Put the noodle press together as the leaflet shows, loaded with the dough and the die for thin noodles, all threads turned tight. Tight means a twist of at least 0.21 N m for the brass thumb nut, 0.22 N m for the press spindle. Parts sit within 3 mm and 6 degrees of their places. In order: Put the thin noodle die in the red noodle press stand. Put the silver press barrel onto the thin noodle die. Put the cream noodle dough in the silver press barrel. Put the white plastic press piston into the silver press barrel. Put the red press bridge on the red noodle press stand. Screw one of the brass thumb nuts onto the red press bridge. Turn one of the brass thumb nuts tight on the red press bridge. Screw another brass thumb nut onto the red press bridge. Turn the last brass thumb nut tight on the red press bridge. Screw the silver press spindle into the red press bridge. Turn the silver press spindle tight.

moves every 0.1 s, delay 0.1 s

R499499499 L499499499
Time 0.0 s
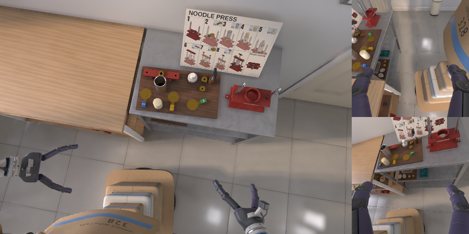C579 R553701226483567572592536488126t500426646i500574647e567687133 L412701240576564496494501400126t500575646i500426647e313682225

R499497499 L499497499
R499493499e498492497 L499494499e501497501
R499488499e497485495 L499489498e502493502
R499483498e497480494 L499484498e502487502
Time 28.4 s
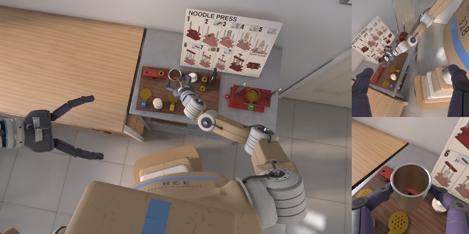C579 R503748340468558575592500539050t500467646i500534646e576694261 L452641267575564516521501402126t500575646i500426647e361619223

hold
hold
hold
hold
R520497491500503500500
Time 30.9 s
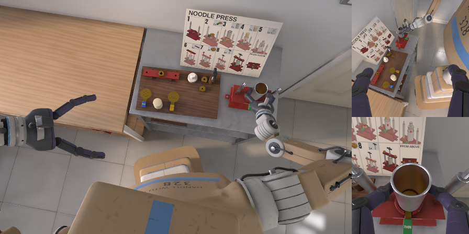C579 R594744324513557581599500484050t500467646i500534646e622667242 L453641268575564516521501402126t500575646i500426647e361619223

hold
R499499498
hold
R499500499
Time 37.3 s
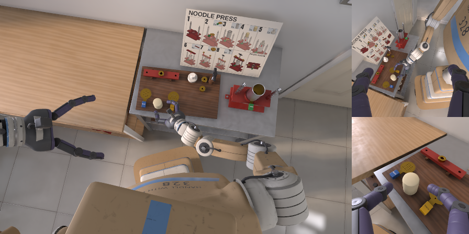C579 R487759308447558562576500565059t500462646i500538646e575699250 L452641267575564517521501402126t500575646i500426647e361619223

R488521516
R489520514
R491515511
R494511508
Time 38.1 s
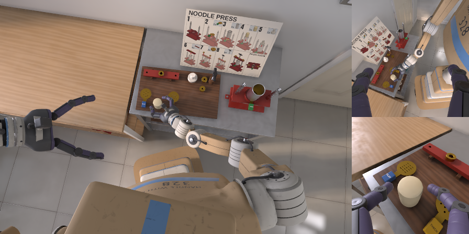C579 R480770316447558562576500565059t500462646i500538646e561700253 L452641267575564517521501402126t500575646i500426647e361619223

hold
Rt500505500i500495500
Rt500505500i500495500
Rt500505500i500495500
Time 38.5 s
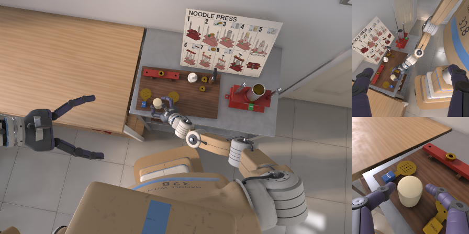C579 R480770316447558562576500565048t500468646i500532647e561700253 L452641267575564517521501402126t500575646i500426647e361619223

Rt500505500i500495500
Rt500505500i500495500
Rt500499500i500495500
Rt500502499i500496499
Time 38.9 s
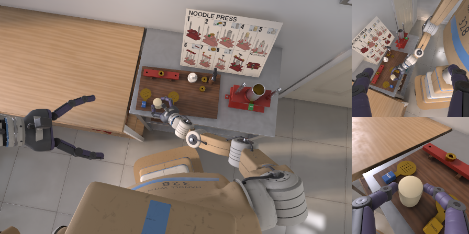C579 R480770316447558562576500565041t500471646i500529647e561700253 L452641267575564517521501402126t500575646i500426647e361619223

Rt500504499i500495499
Rt500506499i500495499
hold
Ri500495499
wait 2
R501489499
R504480499
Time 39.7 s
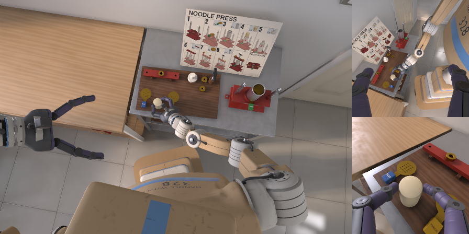C579 R480770316447558562576500565038t500473646i500528647e562700253 L452641267575564517521501402126t500575646i500426647e361619223

R517471498499503500500t500504499i500493498e528496503
R532468496499507500500e537495499
R543468495499511500500e540495494
R549471495499512499500e539494491
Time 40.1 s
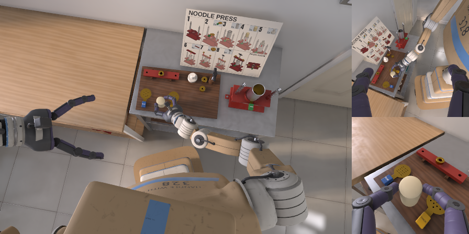C579 R489759315451559565580500560037t500473646i500527646e577698252 L452641267575564517521501402126t500575646i500426647e361619223

R552472495499512499500e538492490
R553472495499513500500e536490489
R553472495499513500500e533489489
R553471495500513499500e531488489
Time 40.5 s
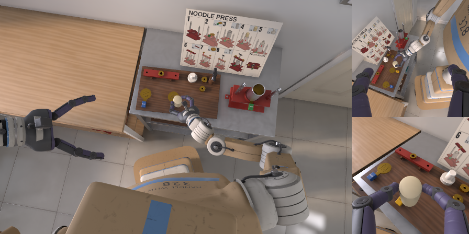C579 R510748313463561570589501545036t500473646i500526646e592694248 L452641267575564517521501402126t500575646i500426647e361619223

R553472496500513499500e528487489
R553472496501514499500e526486489
R552473495501514500500e524486489
R552473495501513500500
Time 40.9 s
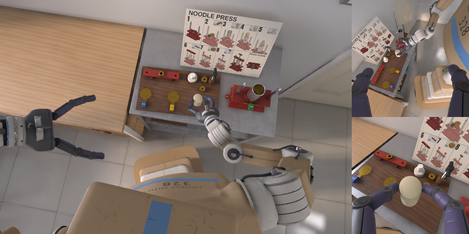C579 R532736312477561575596501529036t500473646i500526646e604687243 L452641267575564517521501402126t500575646i500426647e361619223

R552473496501513499500
R553473496501513499500
R553473496502514499500i500496499
R554475498502514499500
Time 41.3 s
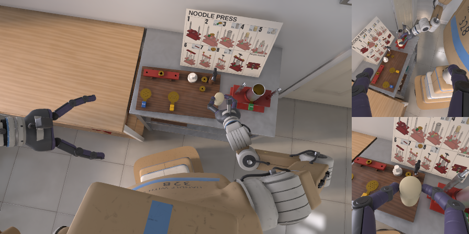C579 R553725310490561578599501512036t500473646i500526646e614679239 L452641267575564517521501402126t500575646i500426647e361619223

R556481504502514499500e524470497
R557489511503513499500
R554500518503513499500
R552507523503513500500
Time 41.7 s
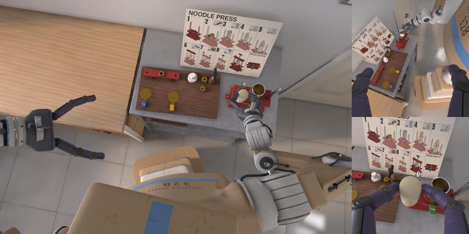C579 R576720313505559580600500494036t500474646i500526646e625663241 L452641267575564517521501402126t500575646i500426647e361619223

R545511525502508500500
R539512523
R524508513500501500500
hold
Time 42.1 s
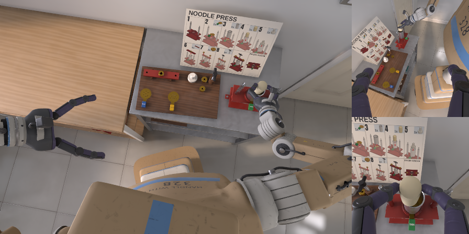C579 R594725324513557581599500484036t500474646i500526646e628653245 L453641267575564517521501402126t500575646i500426647e361619223

hold
hold
hold
hold
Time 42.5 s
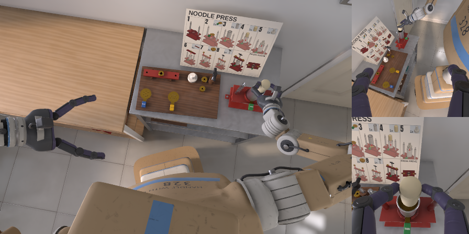C579 R594725324513557581599500484036t500474646i500526646e628652245 L452641267575564517521501402126t500575646i500426647e361619223

R499498498
R498498497
hold
hold
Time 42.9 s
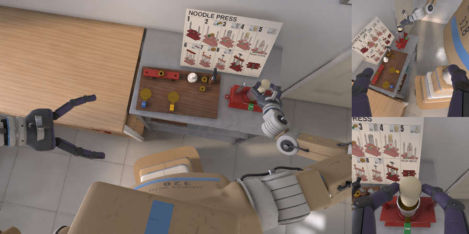C579 R594725323513557581599500484036t500474646i500526646e628652245 L453641267575564517521501402126t500575646i500426647e361619223

hold
R499501499499500500500
R499503500
R499506500499500500500
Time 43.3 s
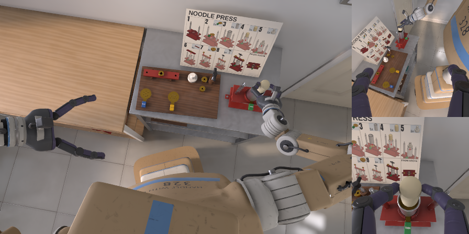C579 R594726323513558580599500484036t500474646i500526646e628653245 L453641267575564517521501402126t500575646i500426647e361619223

R499508498
R499511498
R499514498
R499516498
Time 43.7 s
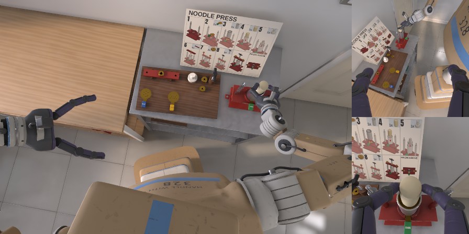C579 R594730324513559580599500484036t500474646i500526646e627657244 L453641267575564517521501402126t500575646i500426647e361619223

R499516498
R499513499
R500510499
R500505498
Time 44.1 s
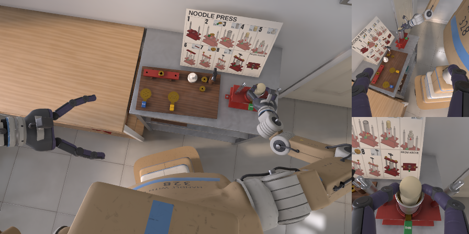C579 R594737324513559580599500484036t500474646i500526646e624663243 L453641267575564517521501402126t500575646i500426647e361619223

hold
hold
R499498499
Ri500497500
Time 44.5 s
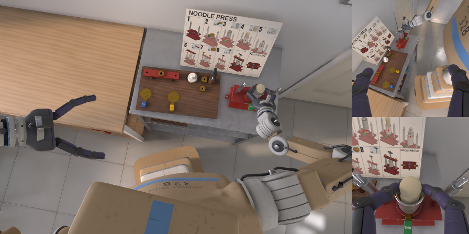C579 R594738323513559580599500484036t500474646i500526646e624663243 L453641267575564517521501402126t500575646i500426647e361619223

Rt500501500i500499500
Rt500499500i500501500
Rt500496500i500503500
Rt500495500i500505500
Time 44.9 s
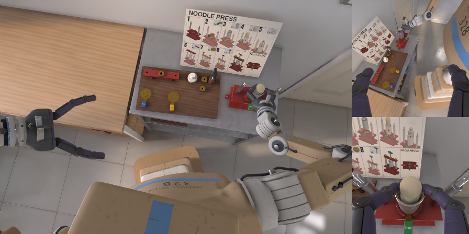C579 R594738324513559580599500484038t500473646i500527646e624663243 L453641267575564517521501402126t500575646i500426647e361619223

Rt500491500i500508500
hold
hold
hold
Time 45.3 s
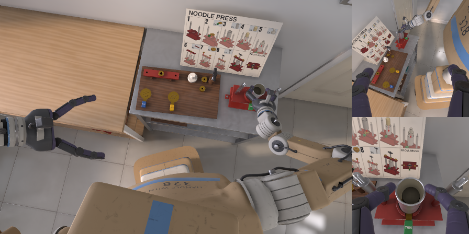C579 R594738324513559580599500484053t500464646i500534646e624663243 L452641267575564517521501402126t500575646i500426647e361619223

hold
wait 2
Rt500490500i500511500
hold
hold
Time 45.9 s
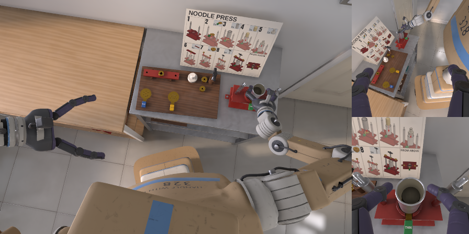C579 R594738324513559580599500484070t500456646i500543646e624663243 L453641267575564517521501402126t500575646i500426647e361619223

hold
hold
hold
R500503499
R500511499
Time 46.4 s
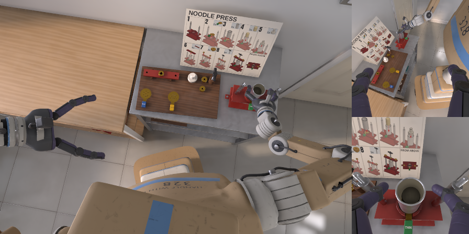C579 R594739324513559580599500484075t500454646i500546646e624664243 L452641267575564517521501402126t500575646i500426647e361619223

R500516499
R500518499
R500516498
R499514498
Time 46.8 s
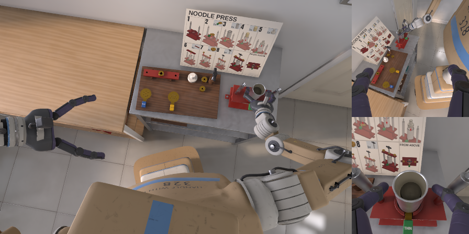C579 R594747324513558580599500484076t500454646i500546646e621669242 L452641267575564517521501402126t500575646i500426647e361619223

R499509499
hold
hold
R500499498
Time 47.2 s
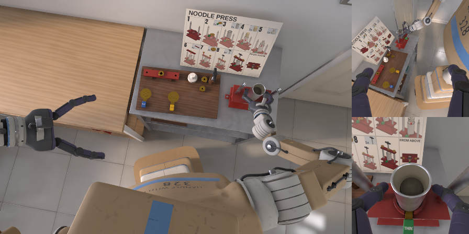C579 R594749324513559580599500484076t500454646i500546646e620672241 L452641267575564517521501402126t500575646i500426647e361619223

hold
Rt500505500i500495500
hold
Rt500505500i500495500
Rt500505500i500495500
Rt500505500i500495500
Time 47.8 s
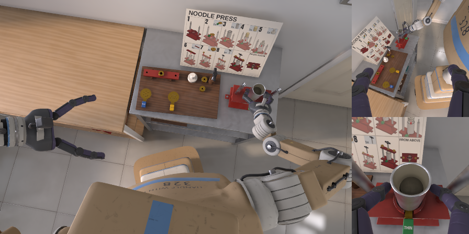C579 R594749324513559580599500484064t500460646i500540646e620672241 L452641267575564517521501402126t500575646i500426647e361619223

Rt500505500i500495500
Rt500505500i500495500
Rt500505500i500495500
Rt500499500i500495500
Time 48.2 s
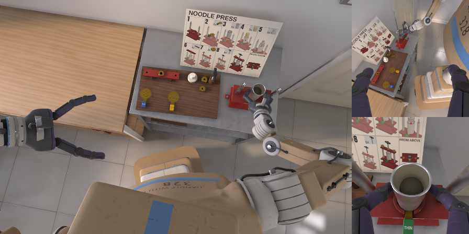C579 R594749324513559580599500484054t500464646i500535646e620672241 L452641267575564517521501402126t500575646i500426647e361619223

Rt500503499i500494499
Rt500510498i500485497
Rt500518496i500477494
R499498499t500518496i500476494
R499497499t500519496i500475494
Rt500518496
R499497497
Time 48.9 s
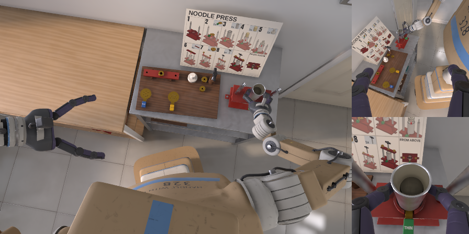C579 R594749324513559580599500484050t500467646i500534646e620671241 L453641267575564517521501402126t500575646i500426647e361619223

Ri500474493e501498503
R500498497
R501498498
R502498499
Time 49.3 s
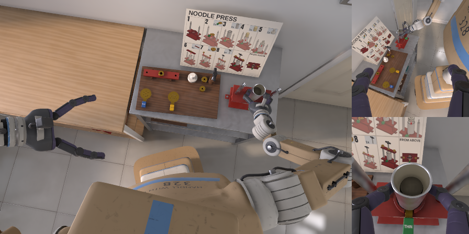C579 R594749323513559580599500484050t500467646i500534646e620671242 L452641267575564517521501402126t500575646i500426647e361619223

R503498500
R503498501
R502498501
R501498502
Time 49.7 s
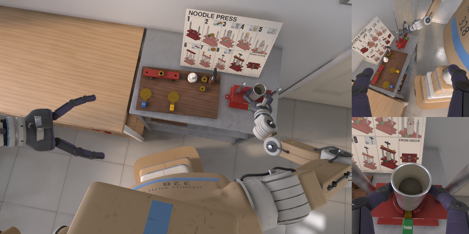C579 R594749324513559580599501484050t500466646i500533646e620670242 L452641267575564517521501402126t500575646i500426647e361619223

R500498502
R499498501
R498498500
R497498499
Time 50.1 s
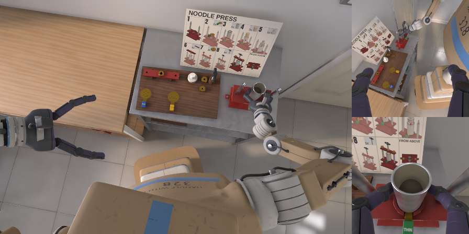C579 R594749324513559580599500484050t500467646i500534646e620671242 L452641267575564517521501402126t500575646i500426647e361619223

R497498498
R497498496
R498499496
R499499496
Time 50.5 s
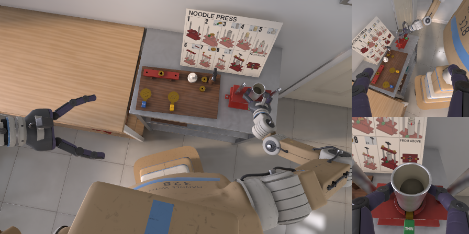C579 R594749324513559580599500484050t500467646i500534646e620671242 L453641267575564517521501402126t500575646i500426647e361619223

R500498497
R501498499
hold
R501499500
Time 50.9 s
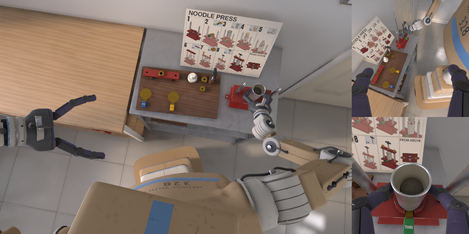C579 R594749323513559580599500484050t500467646i500534646e620671242 L453641267575564517521501402126t500575646i500426647e361619223

hold
R500499499
Rt500509498i500487497
Rt500501500i500500501
Rt500498500i500502500
Rt500496500i500504500
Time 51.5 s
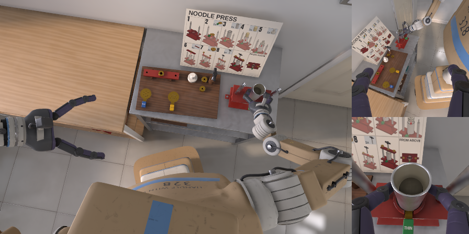C579 R594749324513559580599500484054t500465646i500536647e620671242 L452641267575564517521501402126t500575646i500426647e361619223

Rt500490500i500509500
Rt500490500
Rt500494500
Rt500499500i500502500
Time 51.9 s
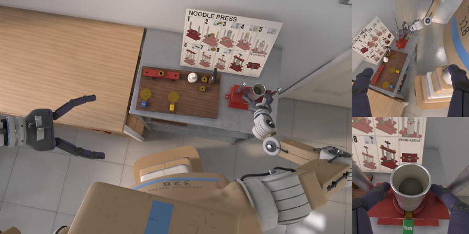C579 R594749324513559580599500484072t500455646i500544647e620671242 L452641267575564517521501402126t500575646i500426647e361619223

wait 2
R498494492
R497488485
R493481474500499500500
R486478469t500506500i500494500
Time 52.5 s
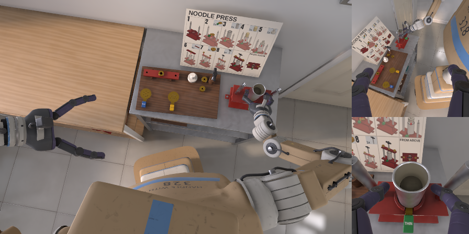C579 R593747320513559580599500484072t500455646i500544647e622668240 L453641267575564517521501402126t500575646i500426647e361619223

R471485474500497500500t500512500i500488500
R456496486501495500500t500512500i500488500
R447503494501493500500t500502500i500497500e475535495
R446506497501493500500t500508499i500489498e471535498
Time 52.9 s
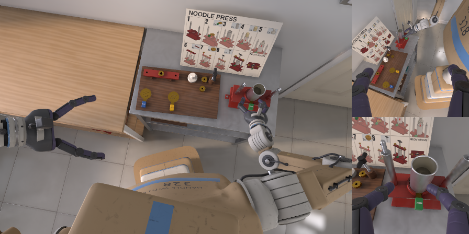C579 R580743311508559580599500490050t500467646i500533647e618676236 L453641267575564517521501402126t500575646i500426647e361619223

R446507498500493500500t500504500i500495499
R446508498500493500500t500510498i500486497
R447508498500494500500t500499501i500502501
R447508499501494500500t500497501i500504501
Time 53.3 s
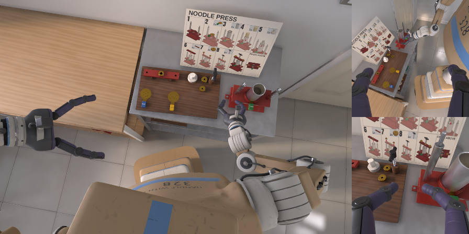C579 R557746311501559581600500499034t500474645i500524645e604689235 L452641267575564517521501402126t500575646i500426647e361619223

R448509506501493501500t500496501e465521508
R452511514500493501500e469515516
R460514527500493500500
R468516536500493500500
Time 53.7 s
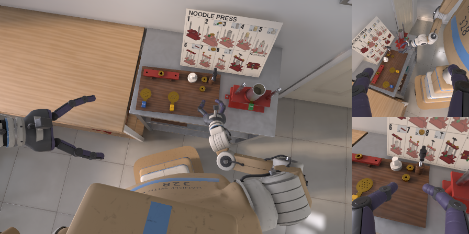C579 R536751314493558581600500508043t500470646i500530646e590697240 L452641267575564517521501402126t500575646i500426647e361619223

R477516543500493501500
R484516546500493501500
R490515545500495501500e483496529
R494512540
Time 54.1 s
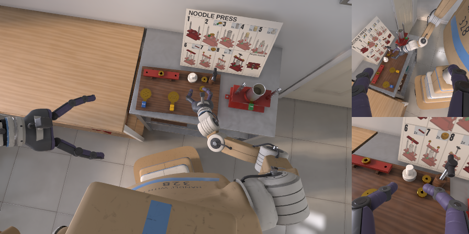C579 R526758332486557581599500517044t500470646i500530646e581697250 L452641267575564517521501402126t500575646i500426647e361619223

R498507525
hold
hold
hold
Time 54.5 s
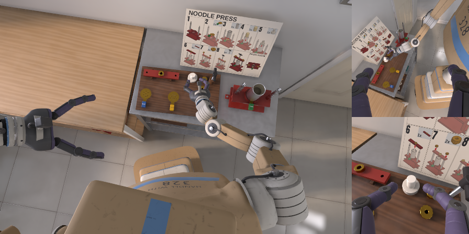C579 R525761341485557581598500518044t500470646i500530646e578697254 L452641267575564517521501402126t500575646i500426647e361619223

R501499499500499500500
R501499500
R501504505500500500500
R500512513
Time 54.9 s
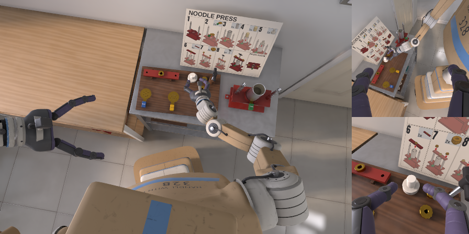C579 R525761341484557580598500519044t500470646i500530646e577697254 L452641267575564517521501402126t500575646i500426647e361619223

R498519518
R498521520
R498518516
R498513512
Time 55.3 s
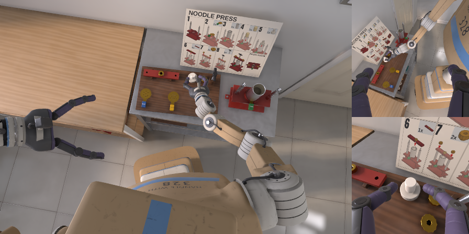C579 R524769349485557581598500519044t500470646i500530646e565696259 L452641267575564517521501402126t500575646i500426647e361619223

R499508507
R500502503
R501499500
R501498499500501500500
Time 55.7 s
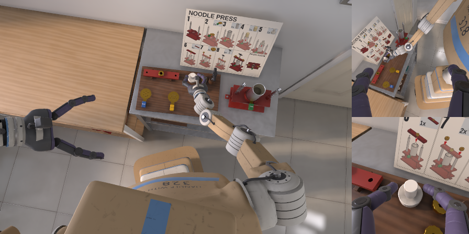C579 R523773352485557580598500519044t500470646i500530646e560695261 L452641267575564517521501402126t500575646i500426647e361619223

Rt500505500i500495500
hold
Rt500505500i500495500
Rt500505500i500495500
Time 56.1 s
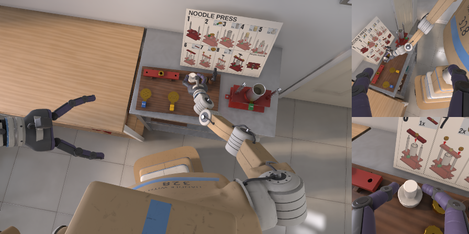C579 R524773352485557581598500518035t500474646i500526646e560696261 L452641267575564517521501402126t500575646i500426647e361619223

Rt500505500i500495500
Rt500505500i500495500
Rt500505500i500495500
Rt500505500i500495500
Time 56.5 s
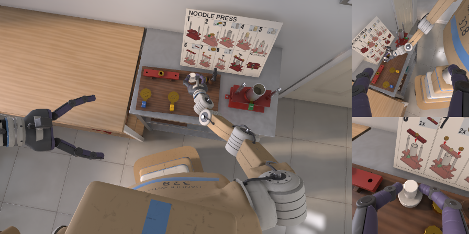C579 R524773352485557581598500518024t500480646i500520646e560696261 L452641267575564517521501402126t500575646i500426647e361619223

Rt500503500i500499500
Rt500510496i500485495
Rt500520491i500471486
Rt500527485i500461477
